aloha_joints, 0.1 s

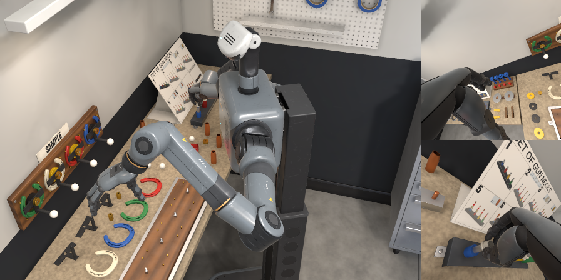R joints -46 24 34 107 19 -47 25, 151 -690 975, -12 -14 -98, 62 -79 3, 11, tips 17 35 123, 25 63 124, 6 61 125, -13 42 57. L joints 14 85 27 123 86 -96 34, 472 381 1430, 0 0 -100, -100 0 0, 96, tips 17 13 122, 29 -106 123, 6 -107 125, -18 -107 121. Torso joints 856. Base. Camera 333 1279 2318, -9 -77 -63, -99 14 -3
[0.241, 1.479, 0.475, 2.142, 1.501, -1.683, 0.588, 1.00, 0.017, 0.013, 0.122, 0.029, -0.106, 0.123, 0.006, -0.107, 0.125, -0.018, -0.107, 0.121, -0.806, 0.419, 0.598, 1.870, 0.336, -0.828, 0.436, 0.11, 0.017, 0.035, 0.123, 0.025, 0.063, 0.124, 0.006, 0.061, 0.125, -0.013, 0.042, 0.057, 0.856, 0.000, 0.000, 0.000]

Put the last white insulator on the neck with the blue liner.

[0.240, 1.479, 0.475, 2.142, 1.501, -1.684, 0.588, 1.00, 0.017, 0.013, 0.122, 0.029, -0.106, 0.123, 0.006, -0.107, 0.125, -0.018, -0.107, 0.121, -0.800, 0.415, 0.593, 1.861, 0.329, -0.820, 0.435, 0.00, 0.018, 0.047, 0.120, 0.024, 0.056, 0.123, 0.006, 0.056, 0.122, -0.013, 0.041, 0.057, 0.856, 0.000, 0.000, 0.000]
